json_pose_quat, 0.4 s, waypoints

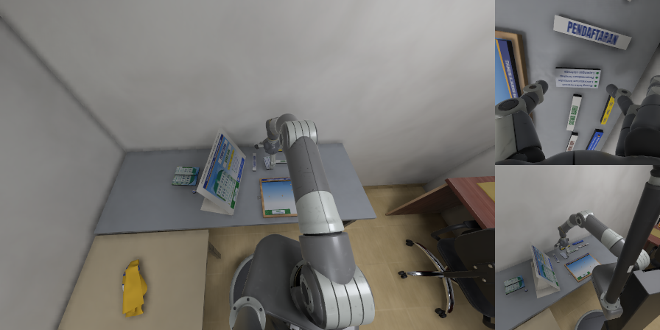R 694 274 63, 0 0 -100, 88 48 0, 110, tips 0 -67 176, 30 125 157, 0 66 179, -30 125 157. Base. Camera 7 181 989, 53 19 -83, 33 -94 0
{"arm": {"position": [0.694, 0.274, 0.063], "rotation": [0.000, -0.512, -0.859, 0.000], "gripper": 0.110, "thumb": [0.000, -0.067, 0.176], "index": [0.030, 0.125, 0.157], "middle": [0.000, 0.066, 0.179], "ring": [-0.030, 0.125, 0.157]}, "base": [0.000, 0.000, 0.000]}

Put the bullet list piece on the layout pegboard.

{"arm": {"position": [0.695, 0.274, 0.022], "rotation": [0.000, -0.508, -0.861, 0.000], "middle": [0.000, 0.066, 0.178]}}
